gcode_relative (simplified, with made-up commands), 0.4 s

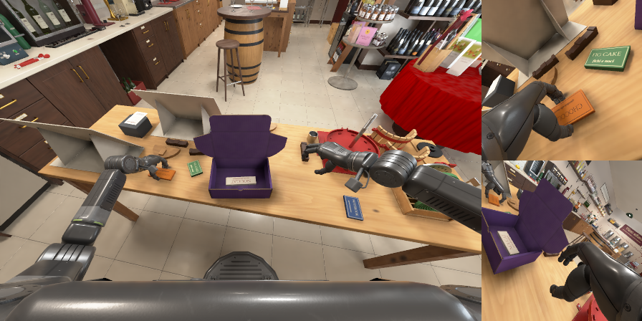R 418 -257 1001, 28 20 -94, 77 53 34, 51, tips 15 14 124, 24 80 126, 6 80 125, -10 40 66, -21 39 60. L 506 387 815, 0 0 -100, -98 20 0, 51, tips 15 -14 124, 23 -79 125, 7 -79 125, -10 -42 56, -22 -42 51. Base. Head 0 52. Camera 67 0 1464, 62 0 -78, 0 -100 0

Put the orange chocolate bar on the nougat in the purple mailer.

T1 G91 G1 X0.0 Y0.0 Z0.0 A0.0 B0.0 C0.0 S51.7
T2 G91 G1 X0.2 Y-0.2 Z43.6 A0.0 B0.0 C0.0 S36.0
